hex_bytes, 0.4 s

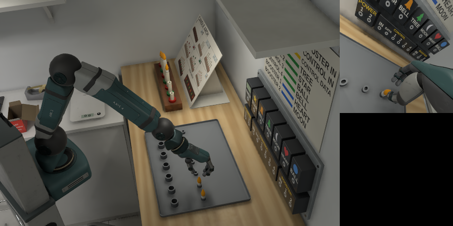R 27 1047 925, 0 100 0, 98 1 -18, 26, tips 15 27 124, 24 67 126, 6 67 125. Base. Camera 1131, -5 64 77, 100 7 0

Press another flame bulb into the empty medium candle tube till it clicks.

7EE809816800800800BB8800800800800800800800800800800800800
